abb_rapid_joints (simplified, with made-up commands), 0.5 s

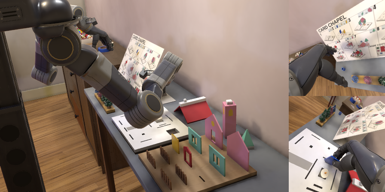R joints 11 44 -60 73 68 -72 -47, 438 77 64, -8 2 -100, -2 100 3, 0, tips 15 39 124, 24 54 126, 7 53 125, -10 42 57, -22 41 52. L joints 99 39 -49 120 42 -101 3, 331 470 224, 0 0 -100, -91 -43 0, 96, tips 15 12 123, 21 -106 124, 4 -106 125, -13 -107 122, -28 -104 102. Torso joints 617. Base. Camera -2 -1113 635, 29 88 -39, 93 -35 -9
T_ROB_R: MoveAbsJ [10.6,43.7,-60.3,72.7,67.9,-72.2,-46.8], v10, fine, tool0;
T_ROB_R: g_MoveTo 0.0;
T_ROB_R: Set_thumb [15.3,38.6,124.2];
T_ROB_R: Set_index [24.1,53.6,125.6];
T_ROB_R: Set_middle [6.9,53.2,125.2];
T_ROB_R: Set_ring [-10.3,42.2,57.1];
T_ROB_R: Set_little [-21.7,40.9,52.4];
T_ROB_L: MoveAbsJ [98.9,38.5,-49.2,120.3,41.7,-101.4,3.4], v10, fine, tool0;
T_ROB_L: g_MoveTo 96.0;
T_ROB_L: Set_thumb [15.1,12.0,123.1];
T_ROB_L: Set_index [21.1,-105.7,124.2];
T_ROB_L: Set_middle [4.0,-106.2,125.3];
T_ROB_L: Set_ring [-12.5,-106.9,121.5];
T_ROB_L: Set_little [-28.1,-104.4,102.2];
Set_torso [617.1];
Set_base [0.0,0.0,0.0];

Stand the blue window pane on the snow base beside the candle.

T_ROB_R: MoveAbsJ [12.9,40.6,-62.8,78.0,62.1,-69.4,-46.3], v50, fine, tool0;
T_ROB_R: Set_thumb [15.2,46.2,122.3];
T_ROB_R: Set_index [23.5,50.7,124.6];
T_ROB_R: Set_middle [6.3,48.5,122.8];
T_ROB_R: Set_ring [-10.5,41.7,57.6];
T_ROB_R: Set_little [-21.1,40.4,52.8];
T_ROB_L: MoveAbsJ [98.8,38.6,-49.2,120.2,41.7,-101.3,3.4], v10, fine, tool0;
Set_base [-0.1,0.0,0.0];
